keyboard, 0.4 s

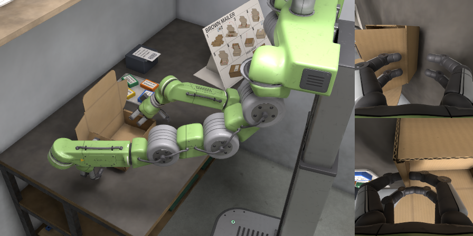R -161 1140 1292, -58 78 24, -42 -4 -91, 4, tips 18 -23 131, 18 -3 129, -18 5 132, -18 -4 132. L -266 1134 1059, 30 75 59, -34 66 -67, 46, tips 18 31 131, 18 -31 130, -18 -31 130, -18 31 131. Base. Camera 1202, 0 66 75, 100 0 0

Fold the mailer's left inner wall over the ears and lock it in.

R> x4 L> d20 r7 w38 k3 j2 x1 index 0 0 1 middle 0 0 1
